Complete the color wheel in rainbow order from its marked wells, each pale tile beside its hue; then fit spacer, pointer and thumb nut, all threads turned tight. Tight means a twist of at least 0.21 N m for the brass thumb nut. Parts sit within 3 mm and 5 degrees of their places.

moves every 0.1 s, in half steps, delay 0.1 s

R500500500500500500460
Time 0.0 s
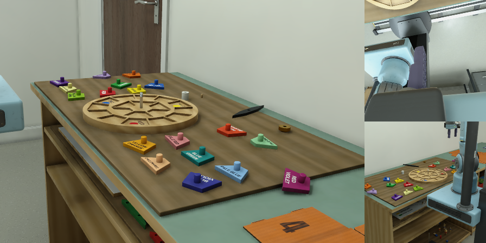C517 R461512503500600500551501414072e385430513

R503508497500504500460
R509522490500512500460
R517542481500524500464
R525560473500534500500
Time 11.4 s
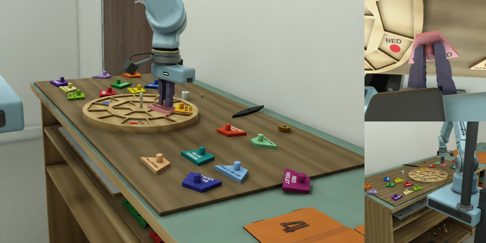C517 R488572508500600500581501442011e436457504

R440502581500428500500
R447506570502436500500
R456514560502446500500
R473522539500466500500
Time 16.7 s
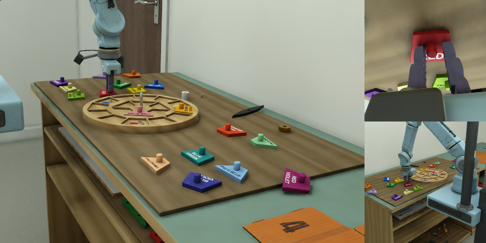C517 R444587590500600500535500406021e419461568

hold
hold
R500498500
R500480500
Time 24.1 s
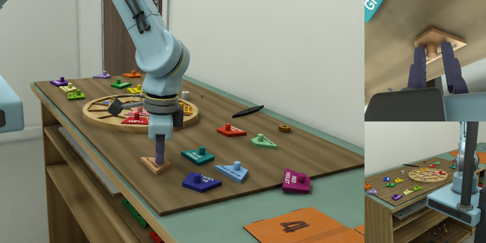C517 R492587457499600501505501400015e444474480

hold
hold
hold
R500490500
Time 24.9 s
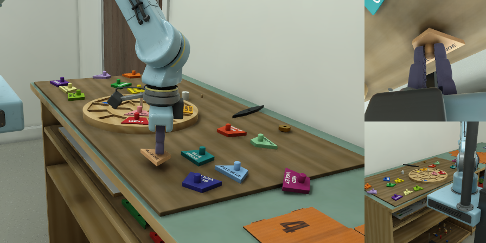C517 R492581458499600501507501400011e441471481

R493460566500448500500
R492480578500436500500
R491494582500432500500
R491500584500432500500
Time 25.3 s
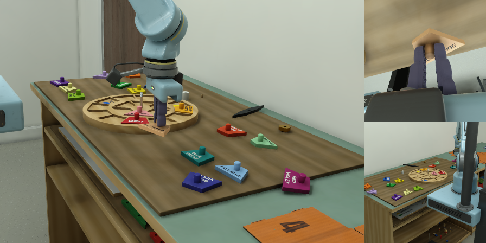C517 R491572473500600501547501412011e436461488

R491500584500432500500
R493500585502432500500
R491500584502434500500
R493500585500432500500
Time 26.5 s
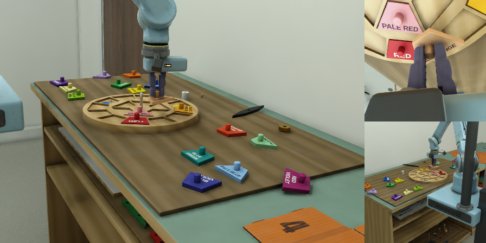C517 R484573527500600501591500542011e438459504

R498524528500478500500
R500522510500492500500
hold
hold
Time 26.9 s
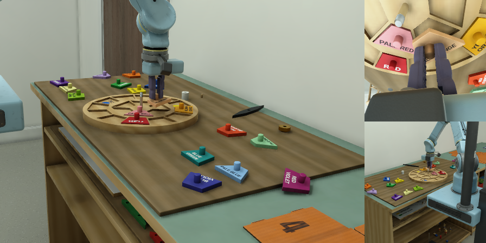C517 R484577532499600500583500556011e440461506

hold
R498510500
R498522500500502500500
R500524502
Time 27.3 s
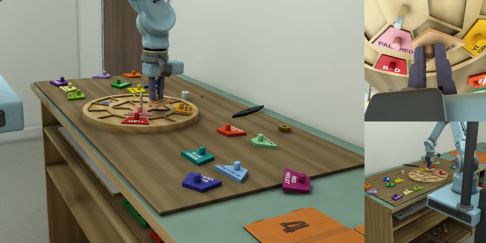C517 R483578532499600500583500555011e441462506

R500518502
R500518500
R500518498
hold
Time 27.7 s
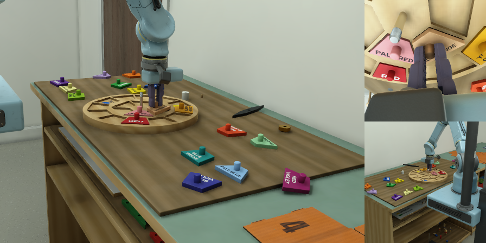C517 R483583532499600500584500555011e444465507

R500502500
hold
hold
R500500500500502500513
hold
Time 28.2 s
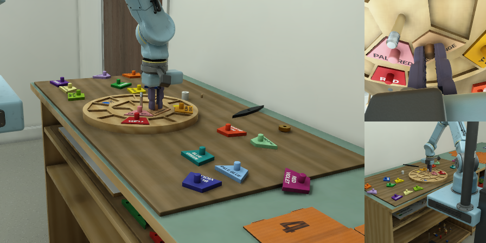C517 R483584532499600500584500554012e444465507

hold
hold
R500486500
R498458500
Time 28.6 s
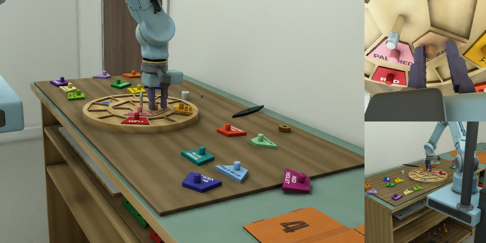C517 R484583532499600500584500554024e443464507

R493446513
R487456540
R482474570500498500500
R478488587
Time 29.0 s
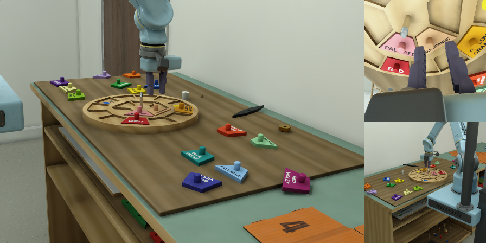C517 R481573540500600500584500555024e438458511

R477498593
R478500597
R478500597
R478500596
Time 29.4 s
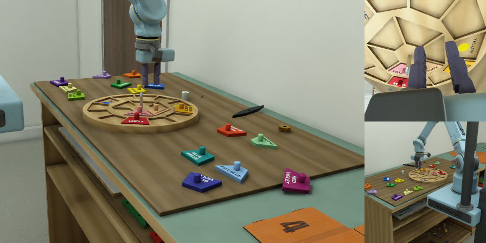C517 R476573558500600500584500555024e438458521

R476500595
R475500599
R475500599
R476502597
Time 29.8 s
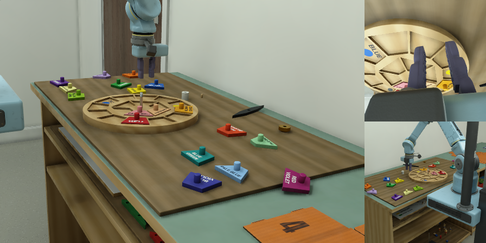C517 R471573579499600500584500555024e437460535

R478512585502498500500
R484528568
R492536543
R495534521
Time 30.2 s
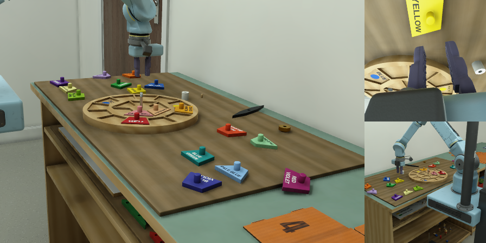C517 R466578597499600501583501555024e438466549

R499522506
R500510500
hold
hold
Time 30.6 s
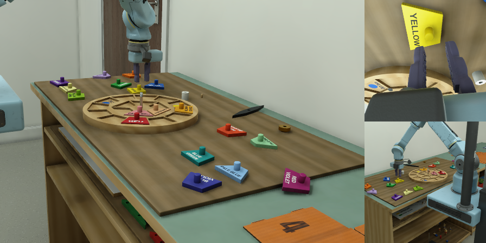C517 R466581598499600501583500555024e439468550

R495512505
R490524510
R491526510
R499522504500500500497
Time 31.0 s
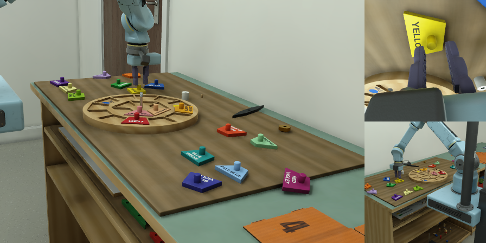C517 R464585599499600501583500555024e439471553

R503516503
R502510502500500498476
R500504500
hold
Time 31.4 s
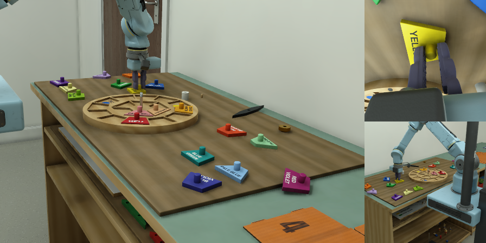C517 R465587599500600501583500555012e440472554

hold
R500496500
R500480500
R502458498500504500500
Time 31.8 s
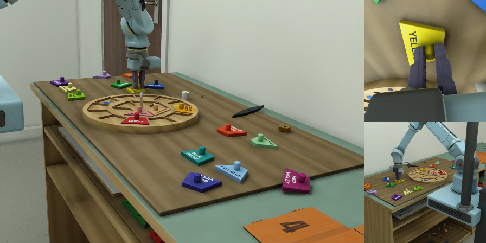C517 R465586599500600501583500555011e439471553

R507442489500518502500
R512440482500534502500
R521454472500552500500
R527472465500564500500
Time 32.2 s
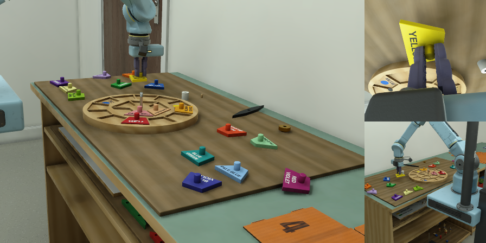C517 R468574596500600501594500534011e435463549

R527486461500568502500
R527492463500570500500
R527496463500570500500
R527500463500570500500
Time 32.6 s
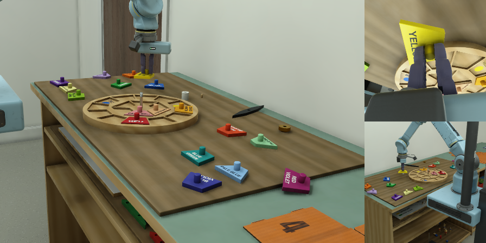C517 R474572588500600501598501482011e434461547

R527500461500570500500
R525500463500568500500
R527500463500570500500
R527500463500570502500
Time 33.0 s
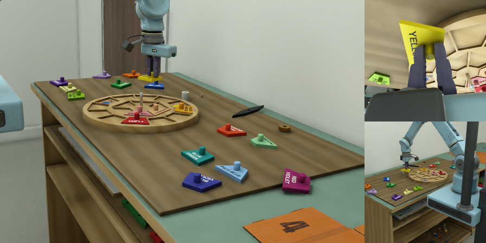C517 R480572580500600501576501435011e434461547

R527500463500570502500
R527500463500568500500
R527500463500568500500
R527500461500570500500
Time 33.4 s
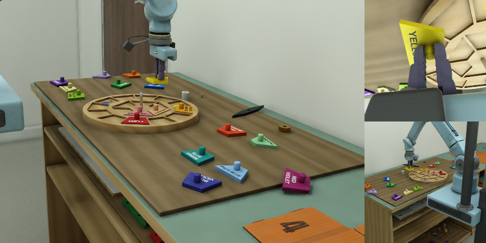C517 R486572571500600501533501406011e434462547

R527500463500570500500
R527500463500570500500
R527500463500570502500
R527500461500568502500e511510496
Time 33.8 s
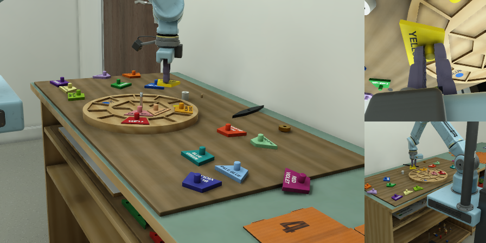C517 R491572564500600501487501401011e435463547

R527502461500570500500
R525506463500568500500
R522510468500560500500
R520512474500548500500
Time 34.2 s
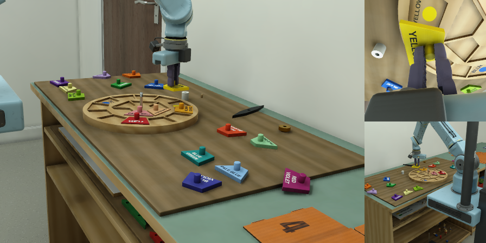C517 R497573557499600501440500420011e437465547

R514518483500534500500
R506522491500518500500
R503514497
R500506498500502500500
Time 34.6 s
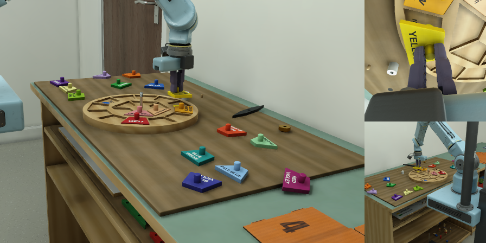C517 R499577553500600501424500435011e440469548

hold
hold
R500512500
R500524500
